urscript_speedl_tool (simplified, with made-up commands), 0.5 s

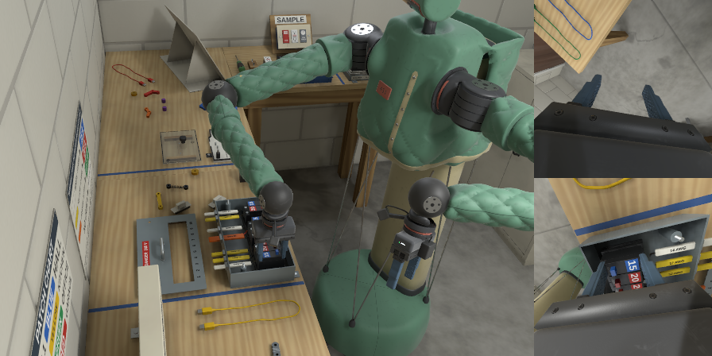R 65 1068 1058, 0 100 0, -98 0 -21, 55. L 356 904 835, -15 95 -26, 70 29 65, 73. Base. Camera 1137, 3 60 80, 100 -5 0

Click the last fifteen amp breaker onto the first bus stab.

right: speedl(in_tool([-0.001, 0.000, 0.013, 0.00, 0.00, 0.00]), a=5)
right: rq_move(145)
left: speedl(in_tool([0.000, 0.000, 0.000, 0.00, 0.00, 0.00]), a=5)
left: rq_move(87)
set_base([0.000, 0.000, 0.000])
